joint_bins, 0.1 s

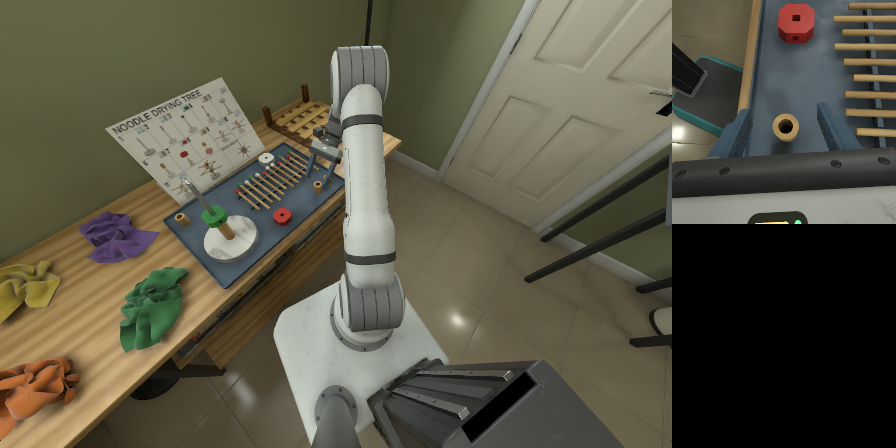R joints 23 45 89 25 82 27, 541 -104 81, -32 60 -74, 88 47 0, 69. Torso joints 505. Base. Camera -14 116 673, 48 -26 -84, -47 -88 0

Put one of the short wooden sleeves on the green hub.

128 128 128 128 128 128 159 128 128 128 128
